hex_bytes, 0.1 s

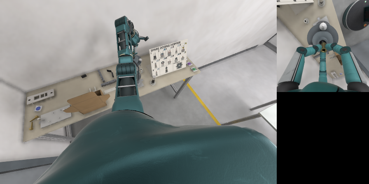R -39 543 609, 0 100 0, -57 0 -82, 11, tips 0 -12 152, 14 8 151, -11 7 152. Base. Head -20 62. Camera 1700, 0 88 47, 100 0 0

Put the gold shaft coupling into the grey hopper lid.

7F07F280E7F87F4801FFF800800800800800800800800800800800800800800
